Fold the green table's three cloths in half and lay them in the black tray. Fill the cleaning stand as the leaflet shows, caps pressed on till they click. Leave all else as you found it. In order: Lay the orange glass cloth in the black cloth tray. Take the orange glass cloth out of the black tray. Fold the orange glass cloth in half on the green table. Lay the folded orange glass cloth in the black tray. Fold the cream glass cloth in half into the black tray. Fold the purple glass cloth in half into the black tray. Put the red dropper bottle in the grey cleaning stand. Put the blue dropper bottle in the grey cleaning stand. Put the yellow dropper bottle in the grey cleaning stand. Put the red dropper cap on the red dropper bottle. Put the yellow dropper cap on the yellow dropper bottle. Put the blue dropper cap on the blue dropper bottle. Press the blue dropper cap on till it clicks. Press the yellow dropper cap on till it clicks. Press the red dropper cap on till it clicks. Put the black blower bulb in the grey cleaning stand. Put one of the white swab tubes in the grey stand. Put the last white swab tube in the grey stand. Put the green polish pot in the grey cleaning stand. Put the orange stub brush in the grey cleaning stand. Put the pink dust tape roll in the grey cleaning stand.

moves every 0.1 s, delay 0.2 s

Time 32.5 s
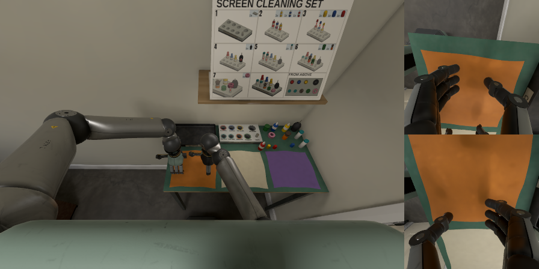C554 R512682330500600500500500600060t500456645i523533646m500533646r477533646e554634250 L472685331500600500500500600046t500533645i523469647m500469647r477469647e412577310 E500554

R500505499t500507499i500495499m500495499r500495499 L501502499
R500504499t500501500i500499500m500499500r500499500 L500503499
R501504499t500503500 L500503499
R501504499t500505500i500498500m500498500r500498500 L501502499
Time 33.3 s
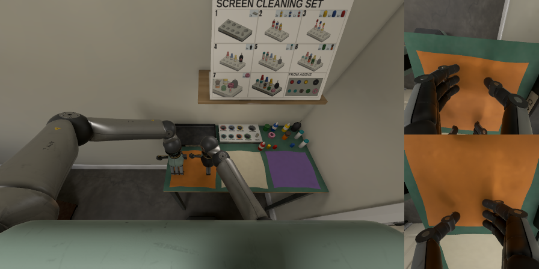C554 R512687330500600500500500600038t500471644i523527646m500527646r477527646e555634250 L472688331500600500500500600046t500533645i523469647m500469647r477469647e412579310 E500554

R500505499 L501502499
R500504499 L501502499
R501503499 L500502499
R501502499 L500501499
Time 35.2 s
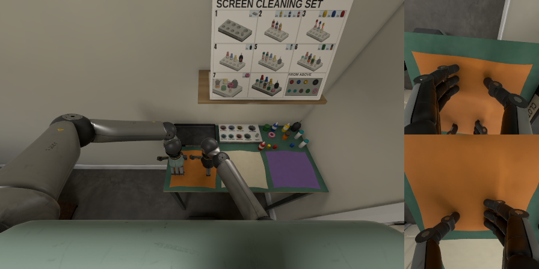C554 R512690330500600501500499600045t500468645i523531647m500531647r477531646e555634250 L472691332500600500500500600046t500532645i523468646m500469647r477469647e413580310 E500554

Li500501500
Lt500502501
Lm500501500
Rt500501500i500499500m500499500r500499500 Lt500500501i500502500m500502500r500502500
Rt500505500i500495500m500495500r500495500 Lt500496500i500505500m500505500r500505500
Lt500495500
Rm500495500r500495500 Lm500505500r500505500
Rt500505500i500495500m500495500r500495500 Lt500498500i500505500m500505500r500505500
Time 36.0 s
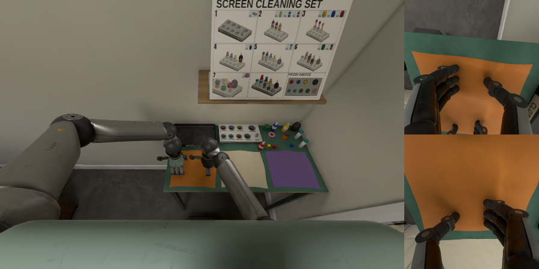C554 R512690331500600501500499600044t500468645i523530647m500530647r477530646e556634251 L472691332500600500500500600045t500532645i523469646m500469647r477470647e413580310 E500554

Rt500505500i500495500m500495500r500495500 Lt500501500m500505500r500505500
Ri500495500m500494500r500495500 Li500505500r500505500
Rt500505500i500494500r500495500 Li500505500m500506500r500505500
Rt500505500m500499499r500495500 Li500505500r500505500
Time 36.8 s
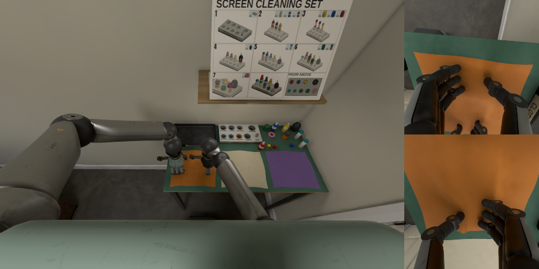C554 R512690331500600501500499600030t500478645i523527647m500526646r477518646e556634251 L472691332500600499500501600043t500532645i523472647m500472647r477482647e413580310 E500554

Rt500505500i500499500r500495500 Lr500505500
Rt500505500i500499500r500495500 Li500502499r500505500
Rt500505500r500495500 Lr500505500
Rt500506499r500499499 Li500501500r500505500
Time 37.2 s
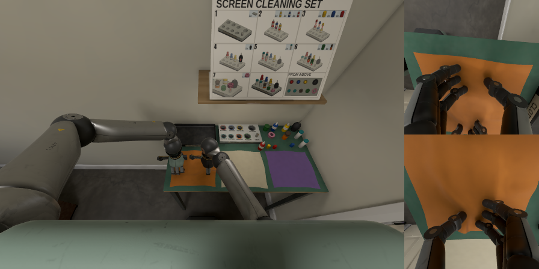C554 R512690331500600501500499600027t500482645i523528646m500527646r477513647e555634251 L472691332500600499499501600043t500532645i523471647m500472647r477487647e413580310 E500554

Rt500506499 Lr500505500
Rt500506499i500501500 L500503500501500500500m500501500r500506500
L500503500t500494499i500503499m500504499r500504498
Rt500506500 Lt500482495i500509498m500510498r500510496
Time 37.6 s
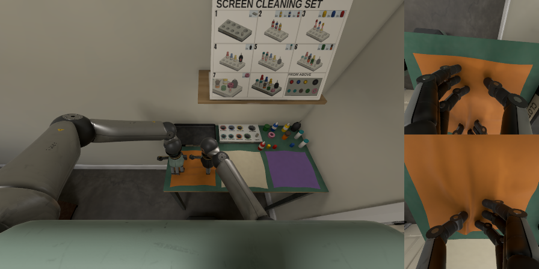C554 R512690331500600500499500600025t500484645i523528647m500527646r477512646e555634251 L472691332500600499500501600043t500532645i523473647m500471647r477491647e413580310 E500554

Lt500471490i500515496m500516496r500515493
Rt500506499r500501500 Lt500471488i500516496m500519495r500515493
Rt500507499 Lt500478490i500514496m500517495r500513494
Lt500487495i500511498m500512497r500510497
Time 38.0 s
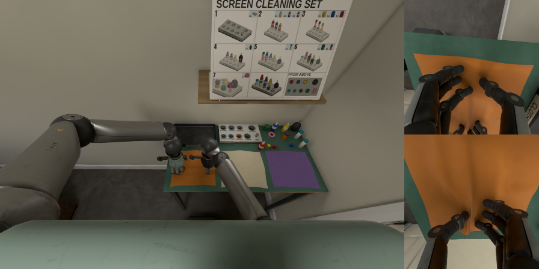C554 R512690330500600500500500600022t500487646i523529647m500527646r477512646e555634251 L472691332500600500500500600024t500518642i523480645m500477646r477500644e413580310 E500554

Lt500516510i500493504m500493504r500490507
Rt500508499 Lt500514511i500494505m500496504r500489508
Rt500508499r500501501 Lt500511509i500497504m500498503
Rt500508498 Lt500503504m500501502
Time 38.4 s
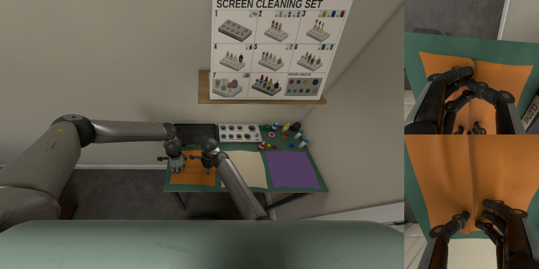C554 R512690330500600499499501600022t500487646i523529647m500527646r477513646e555634251 L472691332500600500500500600000t500502636i523492643m500489644r477510641e413581310 E500554

R500500500500500500500t500509498r500501500 L500500500t500499501i500502501m500502501
Rt500510498 Lt500497501i500503501m500504501
Rt500504498i500499500r500498499 Lt500496500i500504500m500505500
R501499499t500503498i500498500m500498500r500497500 Li500505500
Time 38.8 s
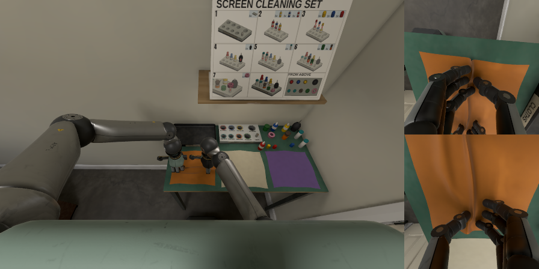C554 R512690330500600499499501600017t500492646i523529647m500527646r477514647e554634251 L472691332500600500500500600006t500512644i523490646m500488646r477502646e413580310 E500554

Ri500498500r500496500 Lt500496500i500506499m500501499
Rt500504498i500497500m500497500r500496500 Lt500496500i500506499
Rt500514492i500491498m500491498r500491497 Lt500496500i500501499
Rt500523485i500485496m500486496r500486494 Lt500496500
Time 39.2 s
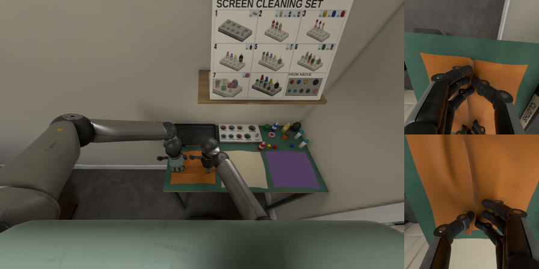C554 R512690330500600499499501600011t500497644i523527646m500526646r477511646e555634250 L472690332500600500499500600001t500508644i523492647m500490647r477501646e413580310 E500554

Rt500523484i500485495m500485495r500486493 Lt500496500
Rt500516489i500489497 Lt500490495i500506498m500507498r500506497
Rm500487497r500494498 Lt500480487i500513495m500513495r500511494
Rt500510494m500485496 Lt500473480i500517492m500518492r500515491
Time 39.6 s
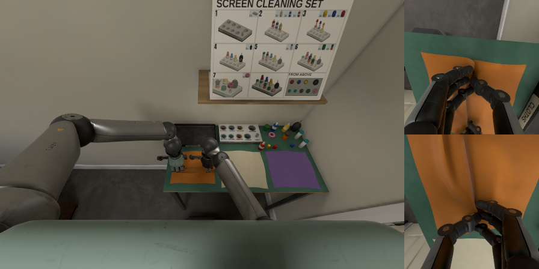C554 R512690330500600499499501600000t500511636i523515643m500520645r477499642e555634250 L472690332500600500499500600000t500505645i523493646m500488647r477500647e413580310 E500554

Rt500484510i500509505m500501501r500512507 Lt500474482i500513494
Rt500485510i500506505m500498501r500509507 Lt500479485i500508496r500505497
Rt500486508i500502504m500496501r500505506 Lt500485489i500502499
Rr500499502
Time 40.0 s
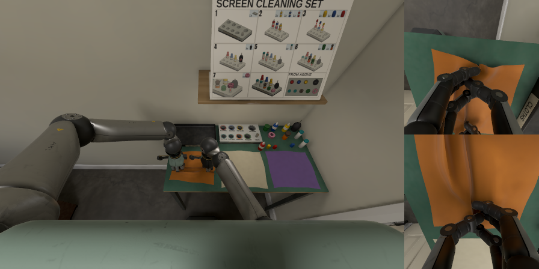C554 R512690330500600499499501600000t500512637i523511643m500523646r477496641e555634250 L472691332500600501499499600000t500495639i523508640m500487647r477514639e413580310 E500554

Ri500495500m500495500r500497500 Lt500487490m500522491
Ri500494500m500494500 Lt500484489i500501500m500523491
Ri500494500m500494500 Lt500484489
Ri500494500m500494500
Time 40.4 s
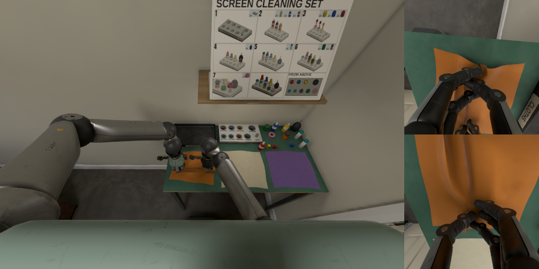C554 R512690330500600499499501600002t500499645i523513647m500519647r477501647e555634250 L472690332500600500499500600000t500494639i523510639m500485647r477515639e413580310 E500554

Ri500494500m500494500 Lt500484489i500501500m500524491
Ri500494499m500493499
Ri500494500m500493499 Lt500484488i500501500
Rm500492499
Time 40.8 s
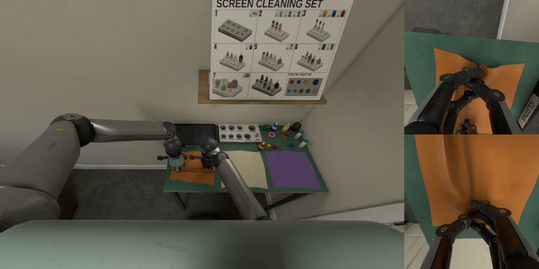C554 R512690330500600499499501600000t500498645i523506647m500513648r477500646e555634250 L472690332500600500499500600000t500493640i523510639m500484647r477515639e413580310 E500554

Lt500484488
Rt500499499i500501499m500491498r500502500 Lt500486491
Rt500496499i500505499m500493498r500506500 Lt500490493i500492503m500517494r500491504
Rt500493499i500509499m500497497r500509500 L499501497t500517505i500471509m500493500r500465510
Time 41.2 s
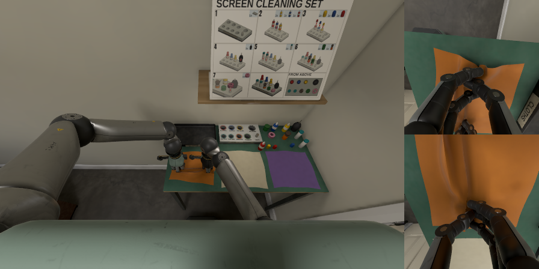C554 R512690330500600499499501600000t500497646i523501647m500511648r477500646e555634250 L472690332500600500499500600000t500493640i523511639m500484648r477515639e413580310 E500554

R501499499t500491499i500511500m500502497r500511500 Lt500545507i500449508m500477500r500446509
R501497500t500489500i500512501m500508499r500512501 L499500497t500554506i500448504m500468499r500447504
R500497500501500500500t500488500i500512501m500512500r500512500 L499498497t500550500i500463500m500466499r500462500
R500498500t500487500i500512500m500513501r500512500 Lt500537496i500475498m500472497r500470497
